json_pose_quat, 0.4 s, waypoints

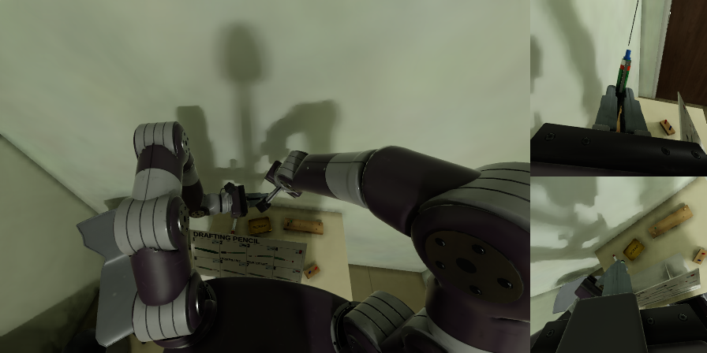R 397 14 482, 51 14 -85, -31 -89 -34, 0. L 414 59 363, 36 -91 -21, -92 -30 -26, 12. Base. Camera 18 10 976, 63 8 -78, 13 -99 0
{"right": {"position": [0.397, 0.014, 0.482], "rotation": [0.128, -0.941, 0.199, -0.242], "gripper": 0.000}, "left": {"position": [0.414, 0.059, 0.363], "rotation": [0.279, 0.578, -0.523, 0.561], "gripper": 0.012}, "base": [0.000, 0.000, 0.000]}

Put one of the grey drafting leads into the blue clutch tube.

{"right": {"position": [0.396, 0.015, 0.475]}, "left": {"position": [0.413, 0.059, 0.363], "gripper": 0.000}}
